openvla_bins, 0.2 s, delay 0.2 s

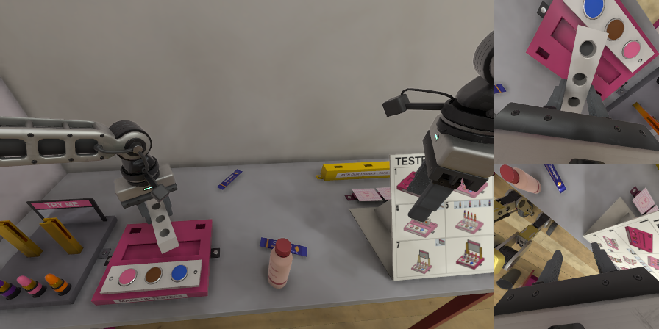R 275 55 327, 0 80 60, 52 -51 68, 56. L -217 122 500, 0 80 60, -86 31 -41, 38. Base. Camera 492, 0 -80 -60

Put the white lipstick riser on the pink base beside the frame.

128 128 128 128 128 128 129 129 131 124 128 104 110 73 128 128 128
